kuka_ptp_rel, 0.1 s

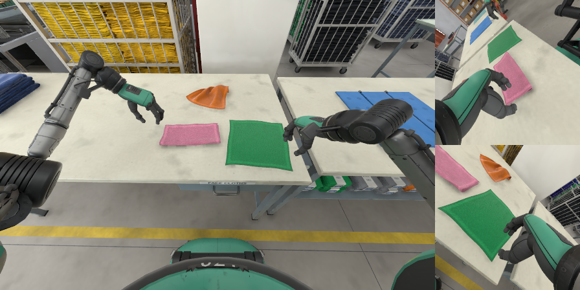R joints 8 53 -1 138 44 -84 29, 420 -241 919, 1 1 -100, 99 17 1, 42, tips 15 18 124, 24 75 126, 6 75 125, -10 40 66, -21 39 60. L joints 58 36 -26 67 82 -100 -75, 556 259 900, -1 0 -100, 0 100 0, 42, tips 15 -19 124, 24 -75 126, 6 -75 125, -10 -41 66, -21 -39 60. Torso joints 238. Base. Head 0 45. Camera 137 -2 1283, 61 0 -79, 0 -100 0

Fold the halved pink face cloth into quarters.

R: PTP_REL {A1 0.16, A2 -0.01, A3 -0.18, A4 0.09, A5 -0.10, A6 -0.13, A7 0.12}
L: PTP_REL {A1 -0.05, A2 0.07, A3 0.06, A4 -0.01, A5 0.06, A6 -0.01, A7 -0.08}
SET_base({forward 3.3, left -14.8, turn_left 0.00})
